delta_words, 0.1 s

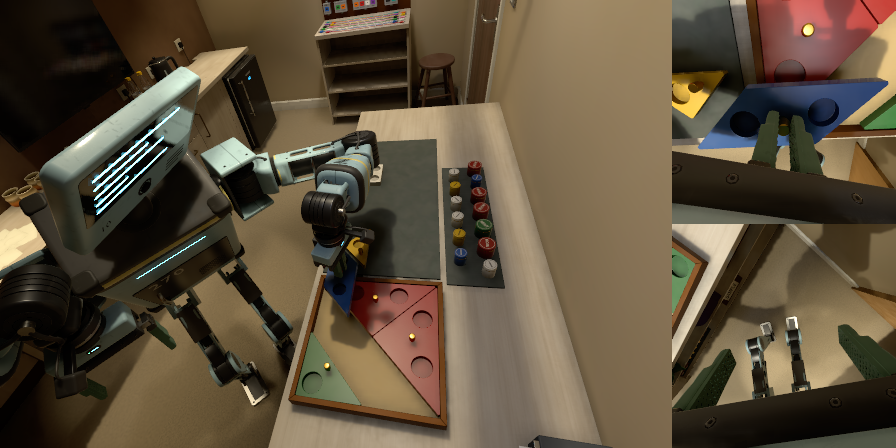R -431 493 213, 0 100 0, -78 0 -63, 110. L -104 649 484, 0 100 0, -46 0 -89, 13. Base. Camera 767, -12 70 70, 98 17 0

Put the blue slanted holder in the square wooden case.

R right 0 L left 21 down 1 near 45 close 13 B500500500
